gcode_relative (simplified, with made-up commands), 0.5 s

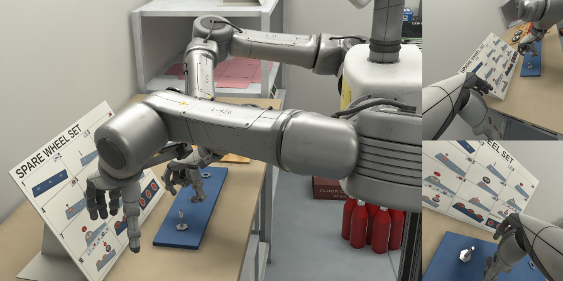R 497 85 76, 7 -2 -100, 93 -37 7, 27, tips 15 21 123, 17 81 124, 7 48 78, -11 44 69. L 501 444 231, 0 -1 -100, -71 70 -1, 104, tips 9 10 133, 25 -112 135, 6 -113 135, -11 -113 131. Base. Camera 189 1121 708, 20 -89 -41, -98 -20 -4

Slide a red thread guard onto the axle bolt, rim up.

T1 G91 G1 X14.2 Y-121.8 Z3.4 A0.5 B1.2 C0.2 S41.5
T1 M100 (thumb) -1.2 -7.1 5.0
T1 M100 (index) 0.4 5.8 5.3
T1 M100 (middle) 0.0 0.0 1.0
T1 M100 (ring) 0.5 -0.5 1.3
T2 G91 G1 X0.0 Y-0.2 Z0.1
